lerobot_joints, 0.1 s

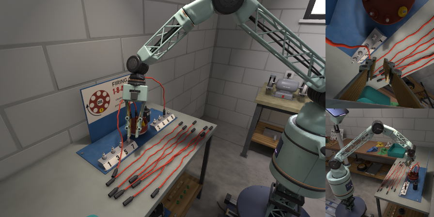R joints -27 52 81 31 51 61, 781 539 140, -18 36 -92, -82 -57 -6, 27. Torso joints 143. Base. Camera 248 1042 661, 51 -73 -47, -81 -58 2
{"j1.pos": -27.2, "j2.pos": 51.8, "j3.pos": 81.3, "j4.pos": 31.1, "j5.pos": 51.0, "j6.pos": 61.1, "grip.pos": 15, "t1.pos": 143.3, "forward.pos": 0.0, "left.pos": 0.0, "turn_left.pos": 0.0}

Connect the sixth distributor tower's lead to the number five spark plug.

{"j1.pos": -27.4, "j2.pos": 57.8, "j3.pos": 71.9, "j4.pos": 34.6, "j5.pos": 60.1, "j6.pos": 69.6, "grip.pos": 15, "t1.pos": 143.3, "forward.pos": -0.1, "left.pos": 0.0, "turn_left.pos": 0.0}
